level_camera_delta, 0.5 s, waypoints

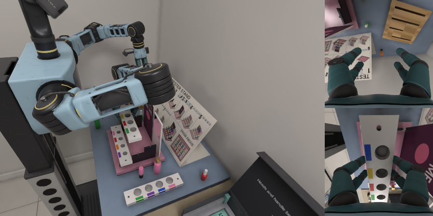R -139 559 659, 1 100 -1, 92 -1 39, 49, tips 19 -32 130, 19 34 131, -19 33 131, -19 -32 131. L -81 456 940, 15 99 4, -29 0 96, 74, tips 18 45 131, 19 -45 131, -19 -45 131, -19 46 131. Base. Camera 767, 4 61 79, 100 -7 0

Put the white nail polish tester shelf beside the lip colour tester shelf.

R504581502501502500485t500522494i500465488m500465488r500534488 L500500500500500500501t500500500i500500500m500500500r500500500 B500500500
